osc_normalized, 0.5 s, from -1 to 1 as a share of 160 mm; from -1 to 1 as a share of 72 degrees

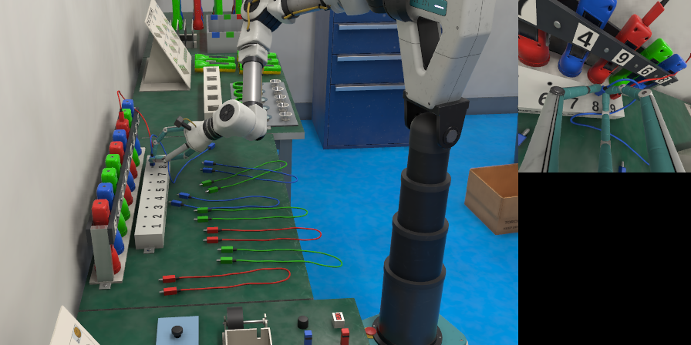R 548 -491 69, 57 -63 -52, -68 -73 13, 5, tips 0 -14 198, 4 5 197, -4 5 198. Base. Camera 1041 1111 863, -41 -79 -45, -89 46 0

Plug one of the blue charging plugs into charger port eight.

[0.004, -0.002, -0.049, -0.009, 0.018, -0.006, 0.58, 0.000, 0.006, -0.003, -0.013, -0.006, -0.013, 0.009, -0.003, -0.009, 0.000, 0.000, 0.000]
